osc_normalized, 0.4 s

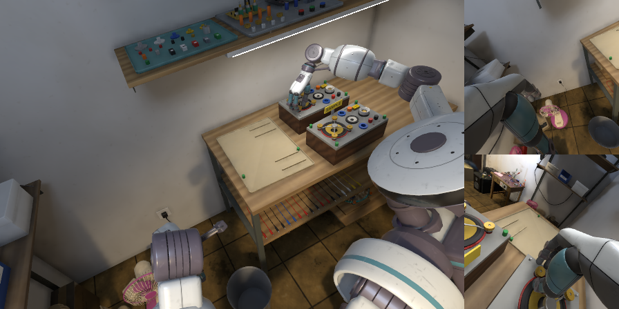R 790 -440 143, -1 -1 -100, 18 98 -1, 31, tips 22 32 153, 34 83 155, 9 83 155. L 513 456 292, 0 0 -100, -100 0 0, 119, tips 21 14 152, 30 -130 154, 6 -130 154. Base. Camera 130 503 944, 59 -42 -69, -69 -71 -16

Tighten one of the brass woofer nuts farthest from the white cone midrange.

[0.000, 0.000, -0.008, 0.000, 0.000, 0.000, 0.58, 0.000, 0.028, 0.000, 0.000, -0.036, 0.000, 0.000, -0.026, 0.000, 0.000, 0.000, 0.000, 0.000, 0.000, 0.000, -1.00, 0.000, 0.000, 0.000, 0.000, 0.000, 0.000, 0.000, 0.000, 0.000, 0.000, 0.000, 0.000]
